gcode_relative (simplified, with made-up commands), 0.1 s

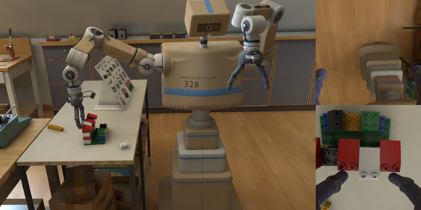R 269 -589 96, 1 6 -100, 100 7 1, 63, tips 0 -40 146, 0 39 146. L 388 128 293, 0 0 -100, 0 -100 0, 126, tips 0 75 146, 0 -74 147. Base. Camera 1483 -204 666, -93 -2 -38, -1 100 -3

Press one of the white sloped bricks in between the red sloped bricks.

T1 G91 G1 X0.0 Y0.7 Z8.0 A-0.1 B-0.1 C3.3 S63.2
